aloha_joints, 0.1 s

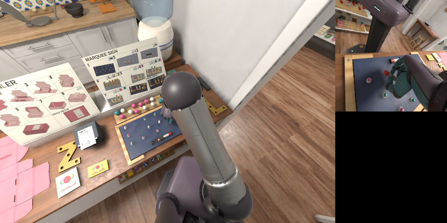R joints -61 51 -24 85 -150 -86 17, 322 312 50, 3 -11 -99, -98 -21 -1, 2, tips 18 34 106, 18 58 108, 7 45 63, -10 42 57, -22 42 51. Torso joints 689. Base. Camera 3 186 718, 46 22 -86, 44 -90 0
[-1.069, 0.893, -0.414, 1.476, -2.622, -1.502, 0.300, 0.03, 0.018, 0.034, 0.106, 0.018, 0.058, 0.108, 0.007, 0.045, 0.063, -0.010, 0.042, 0.057, -0.022, 0.042, 0.051, 0.689, 0.000, 0.000, 0.000]

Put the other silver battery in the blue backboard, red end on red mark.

[-1.356, 0.887, -0.531, 1.551, -2.671, -1.511, 0.157, 0.01, 0.019, 0.041, 0.102, 0.020, 0.050, 0.104, 0.007, 0.045, 0.063, -0.011, 0.043, 0.056, -0.021, 0.042, 0.051, 0.689, 0.000, 0.000, 0.000]
